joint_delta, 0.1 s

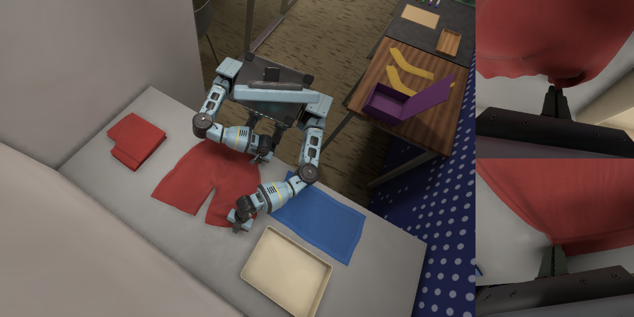R joints 130 -2 -96 107 -87 83 -72, 343 90 795, -1 0 -100, 2 -100 0, 3. L joints 124 17 -87 58 72 -75 -138, 744 142 826, 39 0 -92, 1 100 1, 2. Torso joints 278. Base. Camera 871 171 1907, -40 -16 -90, -45 89 4

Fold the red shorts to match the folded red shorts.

R498500497500498498500501 L502500500498493507500501 B500500500
